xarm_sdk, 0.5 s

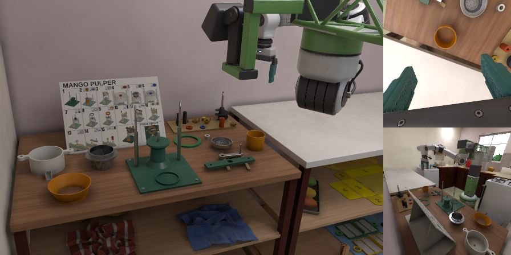R 858 -149 326, 0 0 -100, 84 54 0, 94. Base. Camera -360 632 703, 85 -35 -40, -36 -93 4
arm.set_servo_cartesian([858.2, -149.0, 325.6, 179.8, 0.0, 122.7])
arm.set_gripper_position(850)
base.move(0.0, 0.0, 0.0)

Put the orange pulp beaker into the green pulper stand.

arm.set_servo_cartesian([860.7, -168.3, 228.6, 179.9, -0.2, 120.1])
